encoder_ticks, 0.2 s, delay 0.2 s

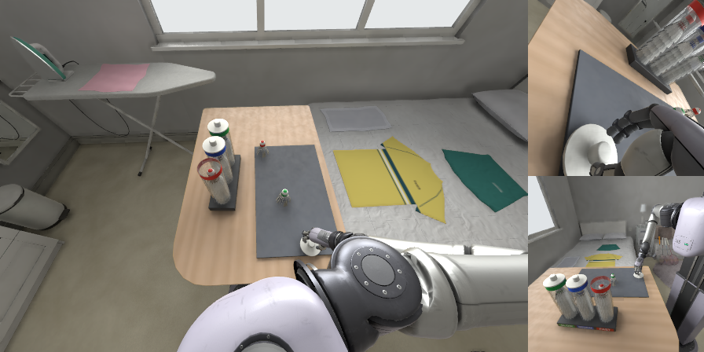R joints 73 115 37 135 -8 8 -131, 183 -243 48, 0 1 -100, 83 56 0, 35, tips 13 16 104, 20 63 106, 5 63 106, -8 34 56. Torso joints 835. Base. Head -21 57. Camera 114 -27 734, 50 -19 -84, -36 -93 0
2884,3351,2473,3586,1958,2143,555,35,13,16,104,20,63,106,5,63,106,-8,34,56,835,0,0,2048,1811,2702

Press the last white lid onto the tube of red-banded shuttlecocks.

2970,3340,2381,3551,1932,2144,566,22,13,21,104,20,53,106,5,54,106,-8,34,56,835,0,0,2048,1812,2701
